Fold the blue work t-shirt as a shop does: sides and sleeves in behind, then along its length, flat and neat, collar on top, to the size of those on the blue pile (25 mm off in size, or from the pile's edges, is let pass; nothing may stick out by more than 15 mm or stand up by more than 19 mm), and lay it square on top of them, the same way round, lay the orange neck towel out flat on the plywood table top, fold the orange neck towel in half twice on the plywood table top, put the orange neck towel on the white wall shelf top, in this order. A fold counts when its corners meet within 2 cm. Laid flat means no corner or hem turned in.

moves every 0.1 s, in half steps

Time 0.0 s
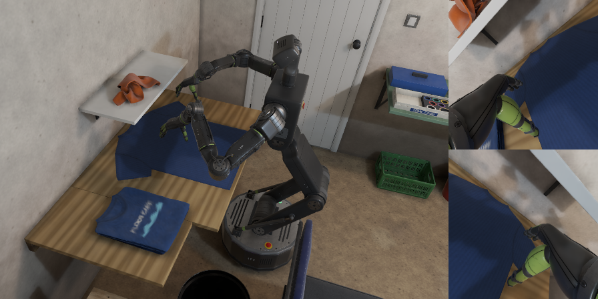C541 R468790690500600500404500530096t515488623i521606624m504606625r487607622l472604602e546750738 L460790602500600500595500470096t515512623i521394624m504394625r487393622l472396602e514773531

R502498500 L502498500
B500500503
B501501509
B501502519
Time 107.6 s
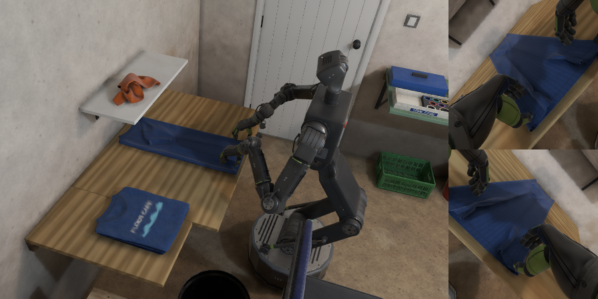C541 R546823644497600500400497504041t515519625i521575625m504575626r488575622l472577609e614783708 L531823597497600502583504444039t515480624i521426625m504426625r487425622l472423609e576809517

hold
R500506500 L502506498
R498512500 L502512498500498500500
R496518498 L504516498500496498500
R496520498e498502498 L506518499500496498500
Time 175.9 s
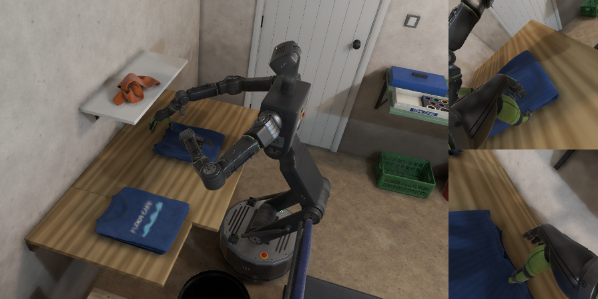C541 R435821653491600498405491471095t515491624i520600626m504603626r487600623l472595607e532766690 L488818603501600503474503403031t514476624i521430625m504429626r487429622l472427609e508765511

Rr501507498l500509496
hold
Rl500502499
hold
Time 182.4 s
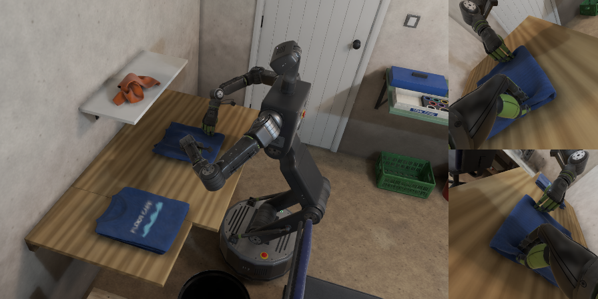C541 R505828660499600496474496404003t515535626i522555627m504552627r488551622l472552609e569771731 L488828606501600504474504404003t515466626i521448626m504448628r487452622l472449610e507769513

R502498500t500505498i499494498m500496498 Lt504460481i497521490m501512492
Rt502524492i498486495m501491496 Lt507449470i496528485m501515490
Rt505541480i497478490m502486492
Rt508551470i497473485m502483490
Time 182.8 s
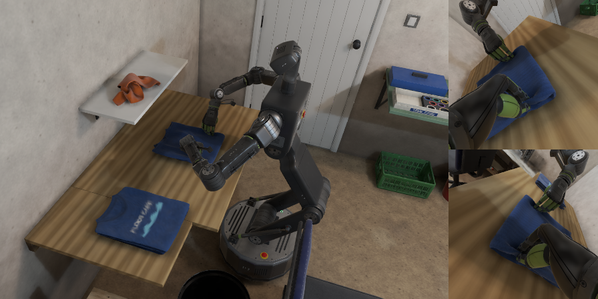C541 R505828660499600496474496404000t514536626i521552626m503551627r488548622l472549609e569771731 L488828606501600504474504404000t515462625i522448626m505447627r487452622l472451609e507769513

hold
Ri496472485
Rt507548471
Rm501483490
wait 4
R502496500 L502496500
R502492500 L502492500
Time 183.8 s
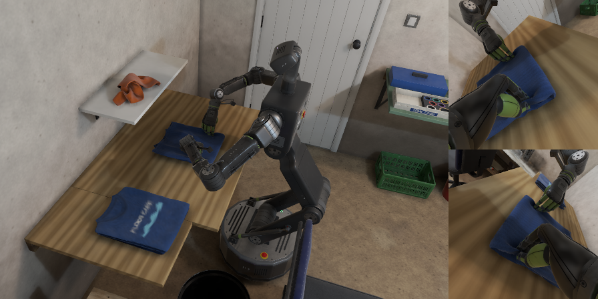C541 R505828660499600496474496404000t515538625i522553626m504551627r488548622l472549609e569771731 L488828606501600504474504404000t516461625i522447627m504447627r487452622l472451609e507769513

R502488500 L504488502
R502484498 L504484502
R504482498 L504482500
R504482498 L506482501
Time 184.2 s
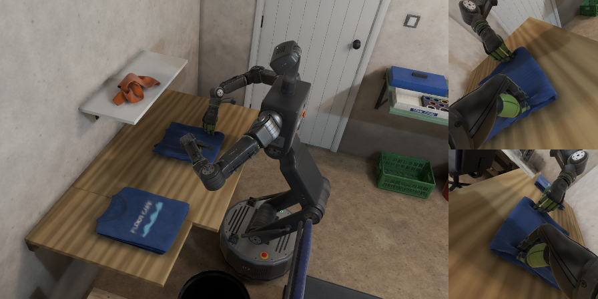C541 R505825660499600496474496404000t515538625i522553626m504551627r488548622l472549609e569770731 L489826606501600504474504404000t516461625i522447627m504447627r487452622l472451609e507769513

R506484497 L506484501
R506486497 L506486501
R508490499 L508488499
R510492499 L510490499
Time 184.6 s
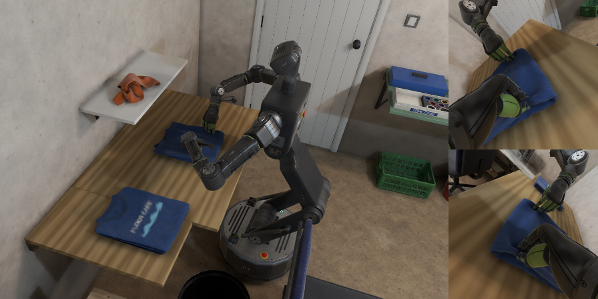C541 R506823659499600496474496404000t515538625i522553626m504551627r488548622l472549609e569769732 L490823606501600504474504404000t516461625i522447627m504447627r487452622l472451609e507767512

R512492497 L512492499
R514492498 L514494498
R516494498 L517494496
R519496496 L519494496
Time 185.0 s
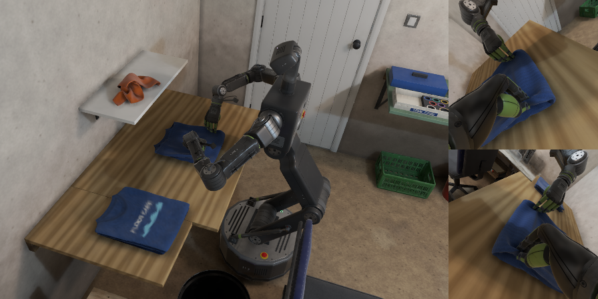C541 R508822659499600496474496404000t515538625i522553626m504551627r488548622l472549609e570769733 L492822605501600504474504404000t516461625i522447627m504447627r487452622l472451609e508767511

R519496496 L519496496
R517496496 L517496496
R514498498 L514496498
R510498499 L510498499
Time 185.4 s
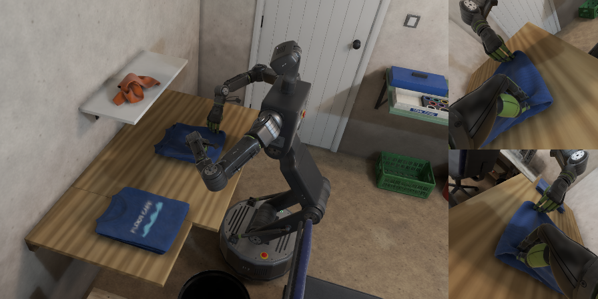C541 R511821658499600496474496404000t515538625i522553626m504551627r488548622l472549609e572769734 L496821604501600504474504404000t516461625i522447627m504447627r487452622l472451609e510766509

R506498499
L504498498
hold
L502498500
hold
R502500502
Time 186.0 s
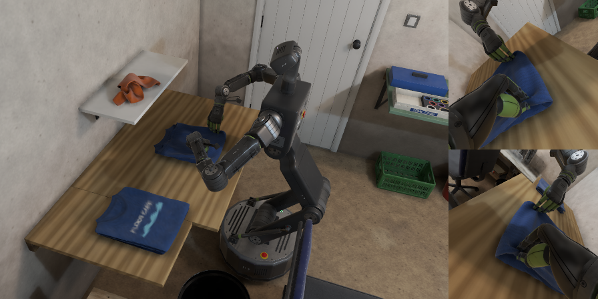C541 R512821658499600496474496404000t515538625i522553626m504551627r488548622l472549609e572769734 L496822604501600504474504404000t516461625i522447627m504447627r487452622l472451609e510766509

R502504502 L502504500
R502510502 L500512498
R502516504 L498516498
R500520504 L498518498
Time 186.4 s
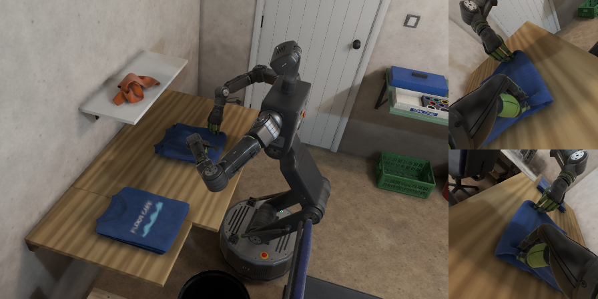C541 R512824658499600496474496404000t515538625i522553626m504551627r488548622l472549609e573770734 L496824604501600504474504404000t516461625i522447627m504447627r487452622l472451609e510766509

R500518504 L498516498
R502514504 L498514498
hold
hold
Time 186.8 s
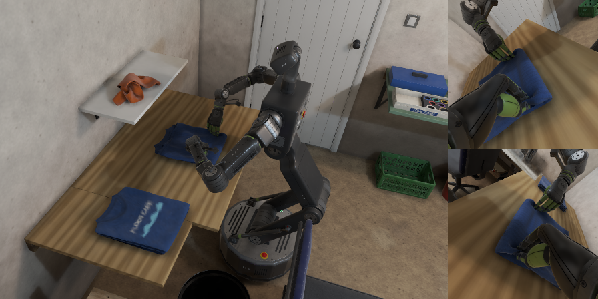C541 R512827659499600496474496404000t515538625i522553626m504551627r488548622l472549609e573771733 L495827604501600504474504404000t516461625i522447627m504447627r487452622l472451609e510768510

hold
Rt506543476i497475488m501486492r500501500l500502500 Lt505459476i496526487m500513492r500498500l500498500
Rt503521490i498492496m500500497r499512501l498509501 Lt502480490i499506497m500500496r500491501l499492501
Rt500494498i499512499m500515498r499520500l499520501 Lt500508499i499488500m501484500r499481501l499481501
Rt500483499i500518499m500517499r500521499l500521500 Lt499519500i499483500m502481501r499480500l500480500
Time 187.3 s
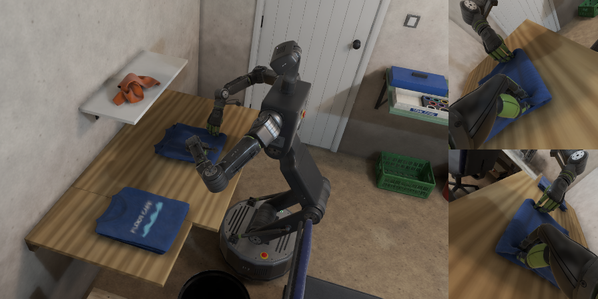C541 R512827659499600496474496404002t515539624i521556626m504556626r487558623l470558610e573771733 L495827603501600504474504404001t516459623i522443627m503442625r487444622l471442610e510768510

Rt500479500i500521499m500516499l501513499 Lt499524501i499479499m502483500r501488499l501486499
Rt500485501i500512500m500511500r501507499l501508499 Lt499516500i499489498m501492499r501491499l501493499
Rt500495501i500503500m500505500l501504500 Lt500505500i500497499m500498499l501495499
Rt500501500i500498500m500501500
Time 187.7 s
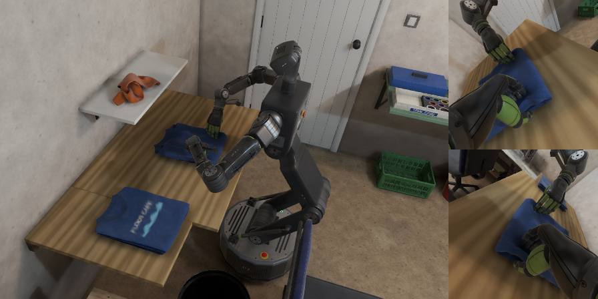C541 R512827659499600496474496404039t515520624i521574626m504573625r488572622l472573609e573771733 L495827603501600504474504404039t515480624i521426625m504427625r487428622l472427609e510768510

Li500502500
Lt500499500i500501500
hold
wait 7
R500486500t500495500i500504500m500505500r500505500l500505500e496488504 L502484500t500504500i500496500m500496500r500495500l500495500
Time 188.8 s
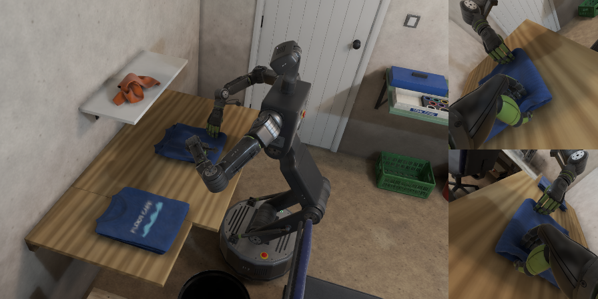C541 R512827659499600496474496404036t515522624i521573625m504572625r488573622l472575610e573771733 L495827603501600504474504404037t515479624i521427625m504427625r487427622l473425609e510768510

R500470500 L500470498
R502456502m500504500 L498456496
R504448504 L500448496r500499500l500499500
R503444506 L501444494
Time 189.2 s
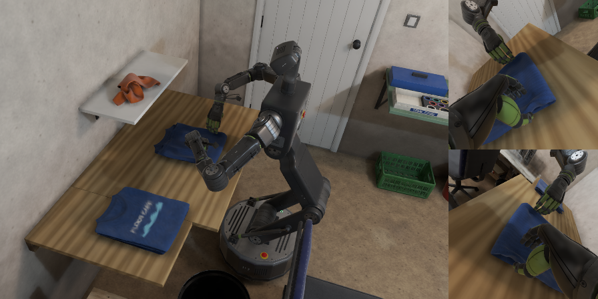C541 R512817659499600496474496404045t515517624i521576625m504577625r488577622l472579610e572767735 L495818602501600504474504404044t515483624i521424626m504424625r487422622l473420609e510764508

R503446506 L501446494
R503452506 L499452494
R503464506 L498464496
R502480504 L500480498
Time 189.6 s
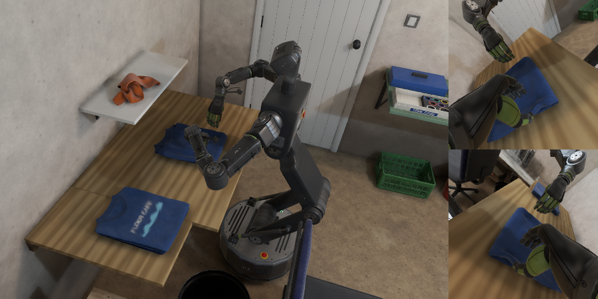C541 R512809660499600496474496404045t515517624i521576625m504577625r488577622l472579610e573763736 L494809601501600504474504404044t515483624i521424626m504423625r487422622l473420609e510761507

L502492500
R502498500
hold
B500499501
B498495508
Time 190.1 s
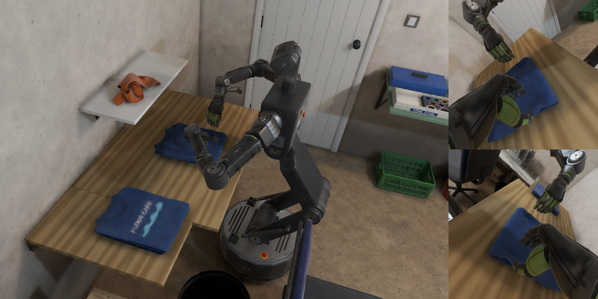C541 R512808661499600496474496404045t515517624i521576625m504577625r488577622l472579610e573762736 L494808601501600504474504404044t515483624i521424626m504423625r487422622l473420609e511761507

B494487521
B489477536
B486468549
B484461560
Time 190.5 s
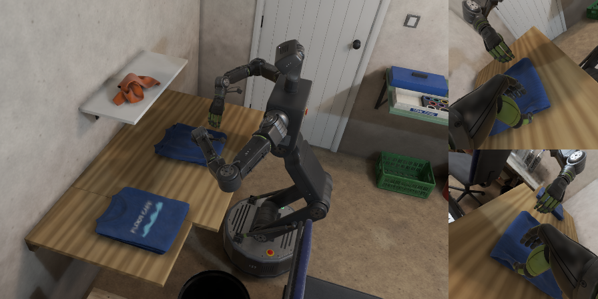C541 R514808659499600496483496401045t515517624i521576625m504577625r488577622l472579610e568762741 L503809598501600504483504402044t515483624i521424626m504423625r487422622l473420609e528761506

B482456568
B481454571
B481454572
B482456569
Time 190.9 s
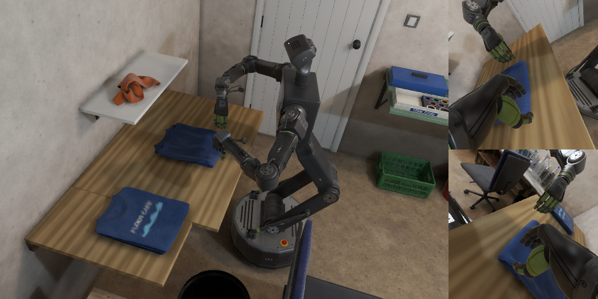C541 R521808657500600496504496400045t515517624i521576625m504577625r488577622l472579610e556763748 L522808596499600504504504400044t515483624i521424626m504423625r487422622l473420609e566761511

B484460563
B486466554
B488473542
B492482528
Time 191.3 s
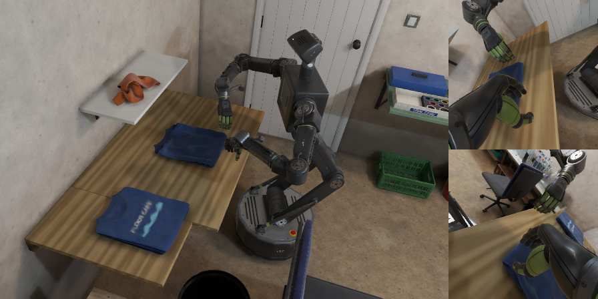C541 R526808657501600496521496402045t515517624i521576625m504577625r488577622l472579610e545763752 L537808596499600504521504402044t515483624i521424626m504423625r487422622l473420609e595761519

B496492513
hold
hold
hold
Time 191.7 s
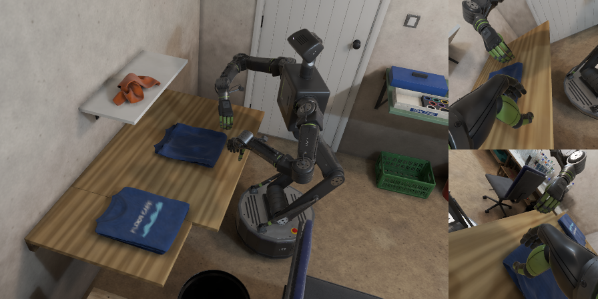C541 R526808656501600496523496403045t515517624i521576625m504577625r488577622l472579610e543763752 L539809596499600504523504403044t515483624i521424626m504423625r487422622l473420609e599761521

hold
hold
B499499502
B497494509
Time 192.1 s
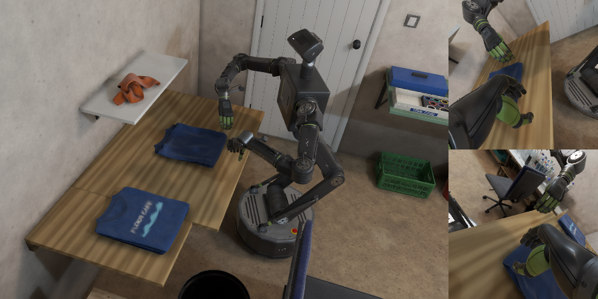C541 R526808657501600496523496403045t515517624i521576625m504577625r488577622l472579610e543762752 L539808596499600504523504403044t515483624i521424626m504423625r487422622l473420609e599761521

B494486521
B491477534
B488469546
B485462556
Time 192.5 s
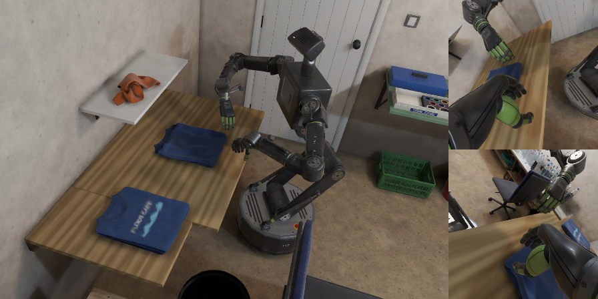C541 R529808657501600496532496405045t515517624i521576625m504577625r488577622l472579610e537762754 L547809597498600504532504405044t515483624i521424626m504423625r487422622l473420609e614761529

B483457564
B481453570
B481450574
B480448577
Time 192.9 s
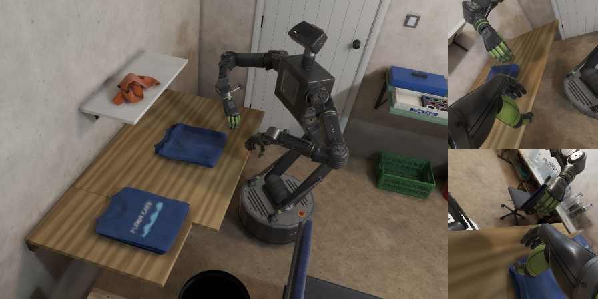C541 R535808659502600497551496414045t515517624i521576625m504577625r488577622l472579610e523763755 L565808605498600504551504414044t515483624i521424626m504423625r487422622l473420609e644761551

B481449577
B481451574
B482453570
B484458563
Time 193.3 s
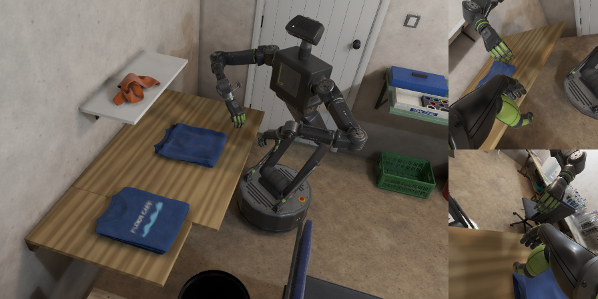C541 R540808662503600497569496428045t515517624i521576625m504577625r488577622l472579610e507763753 L582808617497600503569504428044t515483624i521424626m504423625r487422622l473420609e671761581

B486463555
B488470545
B490478533
B494486521
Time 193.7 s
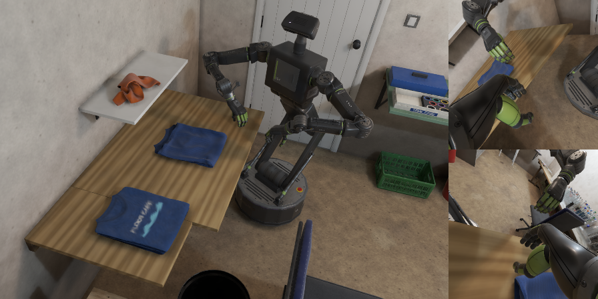C541 R543808665503600497578496438045t515517624i521576625m504577625r488577622l472579610e498763750 L590808626497600502578504438044t515483624i521424626m504423625r487422622l473420609e684761603

hold
L502500496
hold
hold
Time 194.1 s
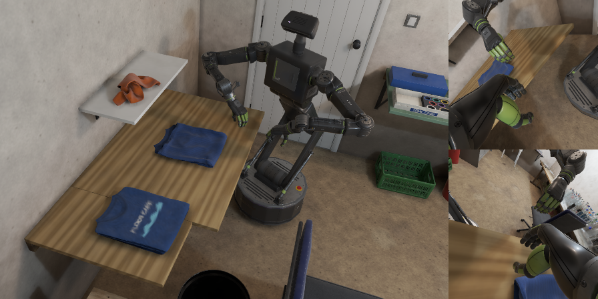C541 R543809665503600498579496439045t515517624i521576625m504577625r488577622l472579610e496763750 L591809626497600502579504439044t515483624i521424626m504423625r487422622l473420609e685761605

hold
hold
hold
hold
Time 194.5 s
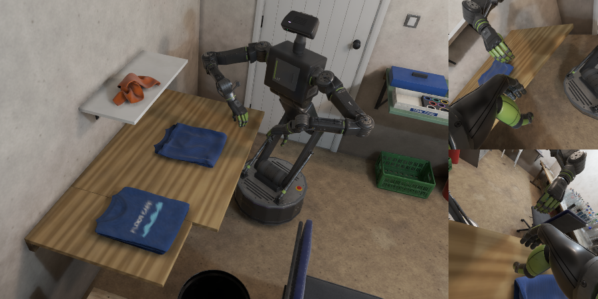C541 R543808665503600497579496439045t515517624i521576625m504577625r488577622l472579610e496762750 L592808626497600502579504439044t515483624i521423626m504423625r487422622l473420609e685761605

hold
hold
R491498505500504500500 L493498509500496500500
R481498510498508500500 L484498516500490502500
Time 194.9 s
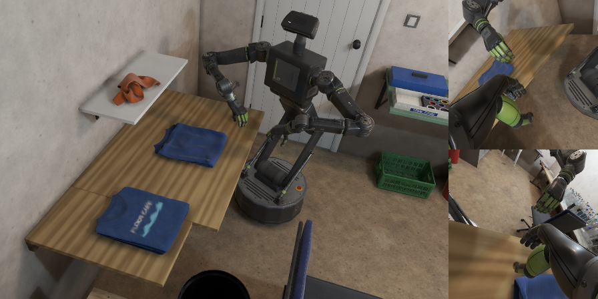C541 R543808665503600498579496438045t515517624i521576625m504577625r488577622l472579610e496762751 L591809626497600502580504440044t515483624i521424626m504423625r487422622l473420609e685761605

R470498513498514500500 L475496523500484502500
R464500516498518500500 L469496529500480502500
R456500517496520500500 L462498532500476504500
R450500517496522500500 L456498535500474504500
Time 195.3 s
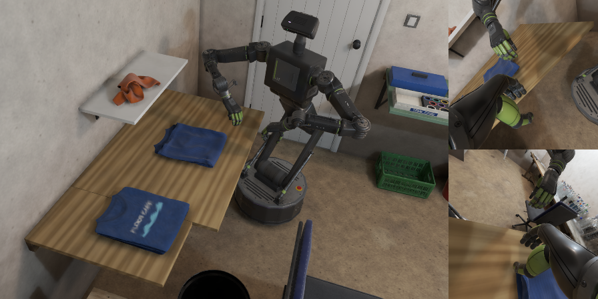C541 R535809668503600495570494429045t515517624i521576625m504577625r488577622l472579610e496762759 L584809632495600502588506452044t515483624i521423626m504423625r487422622l473420609e681764604

R442498518496526500500 L449498539502470502500
R437500521496530500500 L445500542502466504500
R435502521496532500500 L443500544500464504500
R433502521494532499500 L441498542500462504500
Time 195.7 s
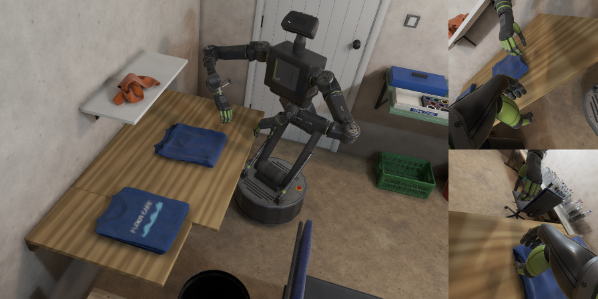C541 R521809671503600492553492416045t515517624i521576625m504577625r488577622l472579610e498760770 L573809640492600501596508475044t515483624i521423626m504423625r487422622l473420609e668772603

R434502519494532499500 L439498540502462504500
R436504519496532500500 L440498538501462506500
R436504517496532500500 L438500533499462506500
R436502517496530502500 L438500531500462504500
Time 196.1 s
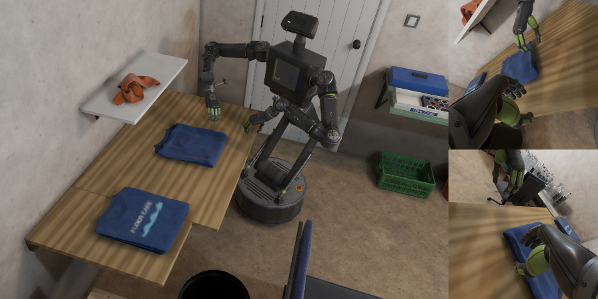C541 R507810675501599488532488406045t515517624i521576625m504577625r488577622l472579610e500759778 L559809648489599499599511503044t515483624i521423625m504423625r487422622l473420609e649784606

R436502515496530502500e505486525 L438500529500462504500e404534532
R438504513496532502500 L439500527500462504500
R438506511496532502500 L439502524500464504500
R437510507496532502500 L439504524498464504500
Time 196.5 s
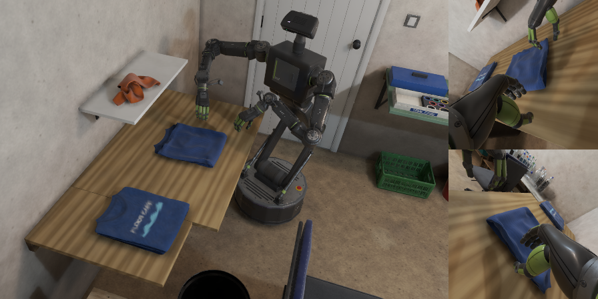C541 R492812678498599485509485402045t515517624i521576625m504577625r488577622l472579610e501757783 L545810654487599496594514531044t515483624i521423626m504423625r487422622l473420609e629790615

R437510503496532502500 L439508522496464504500
R437512501496532502500 L439514522496464504500
R438512499496532502500 L440518520497464506500
R438514495498530502500 L442520520497464506500e433504559
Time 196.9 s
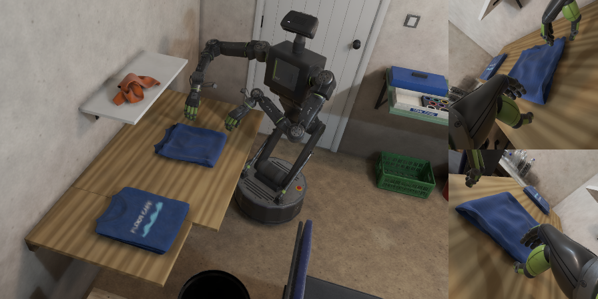C541 R478815678494598482485482403045t515517624i521576625m504577625r488577622l472579610e502758783 L531813658486599490582517555044t515483624i521423625m504423625r487422622l473420609e612794628

R444514494498528502500 L446520516498468504500e438498556
R450512495498526502500 L450518513498472504500e445488546
R458510495498522502500 L458516512498476504500e450478533
R466508494498518502500 L467512510498480504500e457474525
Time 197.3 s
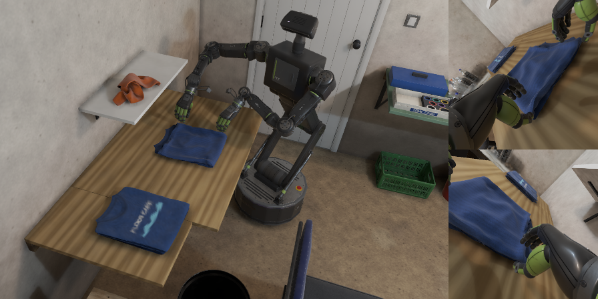C541 R466818677490598482467480408045t515517624i521576625m504577625r488577622l472579610e501760779 L519817661487598486567520571044t515483624i521423625m504423625r487422622l473420609e600792638

R476508495498514502500 L475510505498484502500e466478520
R480504498498510502500 L481506504500488502500e474482517
R490500499500506502500 L492504501
L500500502500498500500
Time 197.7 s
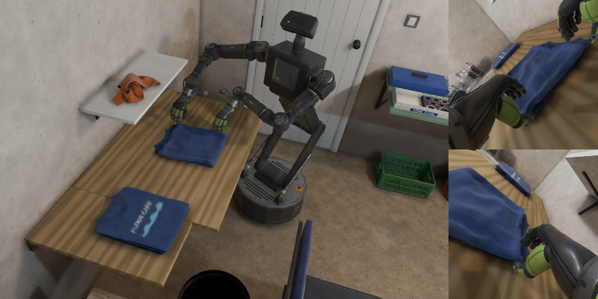C541 R461820677489598482460479411045t515517624i521576625m504577625r488577622l472579610e500762778 L514819662487598484560521577044t515483624i521423625m504423625r487422622l473420609e595788641

hold
hold
R504498500
L502498498
L502498496
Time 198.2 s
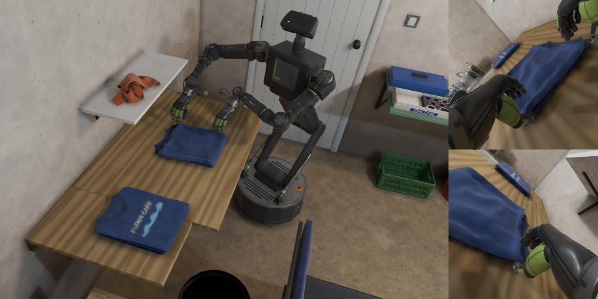C541 R461820677488598482459479411045t515517624i521576625m504577625r488577622l472579610e500762778 L515819662487598484560521577044t515483624i521423625m504423625r487422622l473420609e595788641

hold
hold
hold
R502504496t500504500i500498500m500499500r500497500l500498500 L502504498t500496500i500502500m500501500r500503500l500503500e498496498
R503512494t501511499i500494499m500497499 L502514496t501489498i500506499m500503499e499494494
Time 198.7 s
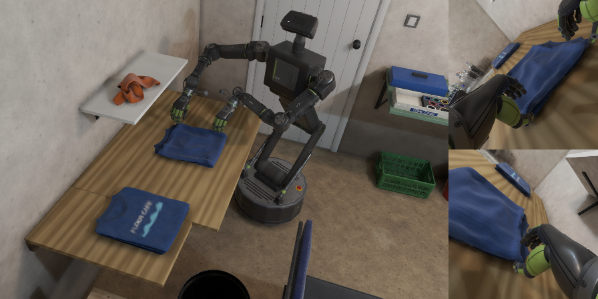C541 R461820676488598482459479411044t515517624i521576625m504577625r488577622l472579610e500762777 L515820662488598484560521577044t515482624i521424626m504424625r487423622l473421609e595788641

R505520490t500505500i500497500m500499500r500498500 L503522494500500502500t500495500i500503500m500501500r500502500e497490490
R505524489t501511498i500494499m500496499 L502524496t500489498i500506499m500504499e497486490
R505528489498500502500t500495501i500502501m500499501 L502524496t499505501i500498500m500500501e495486491
R505526489i500502500 L502524496e498494496
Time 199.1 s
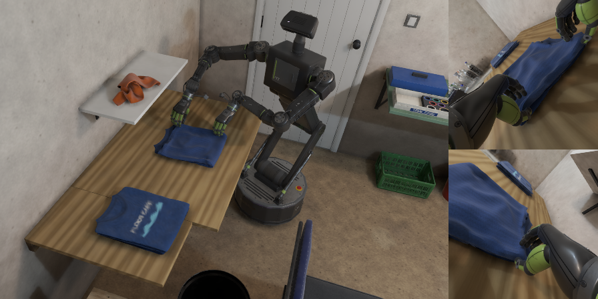C541 R461825674488598482460478411030t516527623i521571625m504574625r488575622l472577610e500765775 L514825661487598483560521577030t515473623i521429625m504427625r487425622l473423609e595786638

R505522490 L502522496498500500500
R505516492 L502516496
Ri500501500 L504508498
hold
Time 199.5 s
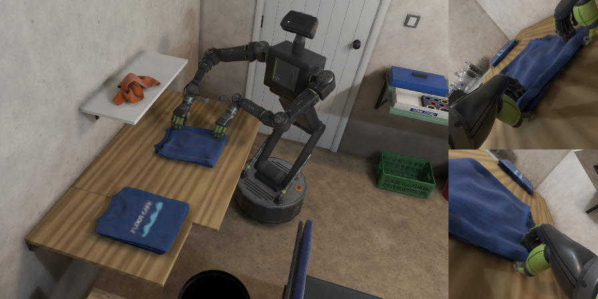C541 R462830672488598482460478411039t515520625i521574625m504574626r488575622l472577610e500767773 L514830660487598483560522577039t515480624i521426625m504426626r487425622l473423609e595787638

L502498500
R502498500
hold
R502500498 L502500500
R502502498 L502502500
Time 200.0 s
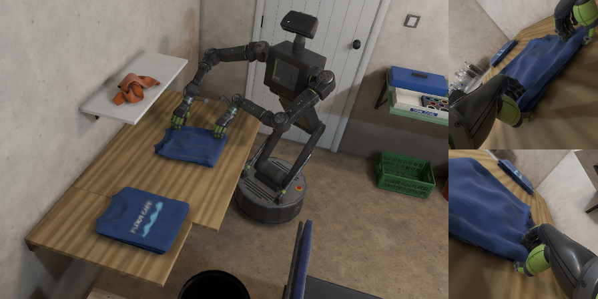C541 R461830672488597481460478411040t515519625i521574625m504574626r488575622l472577610e500767773 L514830660487598483560522577039t515480624i521426625m504426626r487425622l473423609e595787638

R502504498 L502504498
R504506500 L502504498
L502504498
L500506498
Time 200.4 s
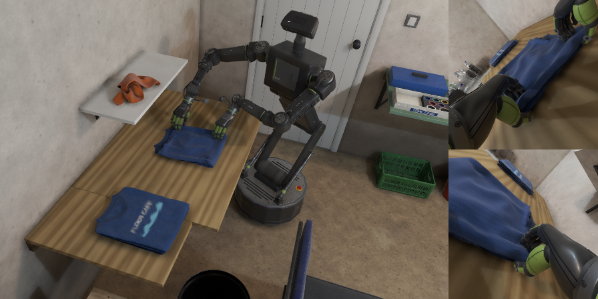C541 R461830672487597481460478411039t515520624i521574625m504574626r488575622l472577610e500767772 L514830660487598483560522577039t514480624i521426625m504426626r487425622l473423609e595787639

R502506498
Rt500499500
L502504498t502501501
hold
Rm500500499
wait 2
Rt500505500i500496500m500496500r500495500l500497500 L502506496t501495500i500504501m500506500r500505500l500506500
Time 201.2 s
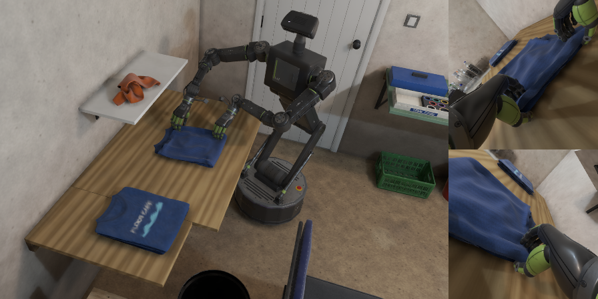C541 R461830672488598482460478411040t515519624i521574625m504574625r488575622l472577610e500767772 L514830660487598483560521577039t514480625i521426625m504426626r487425622l473423609e595787639

R500506496502500498500 L501506494502500500500
R499506494i500496500r500495500l500497500 L499506494t501494500i500504500m500506500r500505500l500505500
R499506494500500500500t500505500i500495500m500496500r500495500l500496500 L499504494498500500500t501494500i500507500m500506500r500505500l500505500
R500506496496500504500m500496500r500495500 L499504494496500504500t500495500m500506500r500505500l500505500
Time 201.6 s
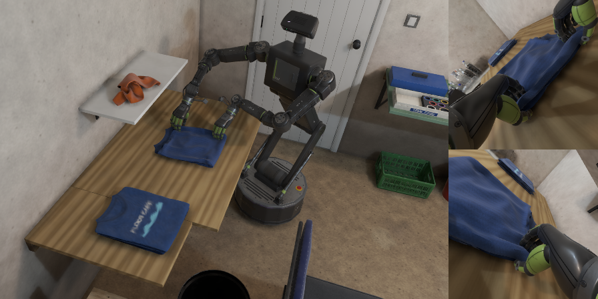C541 R461830671488598482459479411032t515522624i521569625m504570625r488569622l472574610e500768771 L514831659487598484560521577029t515476625i521431626m504432626r487431622l472430609e595787638

R500504496493500505500t500505500i500496500m500496500r500495500l501496500 L499504494493500505500t500495500i500506500m500506500r500505500l500505500
R500506496491500505500t501505500i500495500m500496500r500495500l501495500 L501504494491500505500t500495500i500507500m500506500r500505500l500505500
R500506496489500505500t501505500i500495500m500496500r500495500l500494500 L501504494491498507500t500495500i500507500m500506500r500505500l500505500
R500506496489500505500t501505500i500495500m500496500r500495500 L500504496489498507500t500495499i500507499m500507499r500505500l500505500
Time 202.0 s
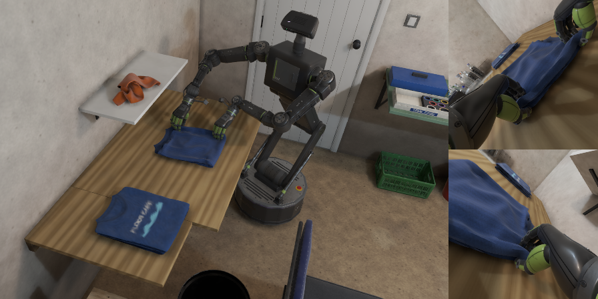C541 R460830670485596476460472413023t514526625i521564625m504565625r488562622l473567610e501769772 L513831658483596479559528576016t515470625i521438626m504439626r487437622l472437609e596787639

R500506496489500505500t501505500i500495500m500496501r500495500l500494499 L500504496489500507500t500494499i500508499m500507499r500505500l500505500
R500504496489500505500t500505500i500494500m500496500r500495500l500494499 L501504494489500509500i500507499m500507499r500505500l500505500
R500506496487498507500t500505500i500494500m500495500r500495500l500494500 L500504496489500509500t500496500i500506500m500506500r500505500l500505500
R500506496489498505500t500506500i500493500m500494500r500495500l500495500 L500506496491500505500t500496500i500507499m501506499r500505500l500505500
